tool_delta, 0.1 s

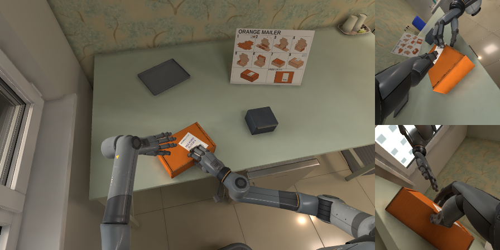R 41 856 388, -56 65 51, -46 -76 46, 32, tips 17 23 123, 26 71 125, 6 71 124, -15 72 121. L -132 833 404, -1 98 20, -89 8 -45, 28, tips 58 -103 74, 33 -143 96, 6 -153 101, -22 -144 97. Base. Camera 1938, 1 84 55, 100 -2 0

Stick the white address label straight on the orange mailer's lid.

R485496497500505497497t500503500i500498500m500500500r500500500 L501461523500499496500t500500500i500501501m500500500 B500500500
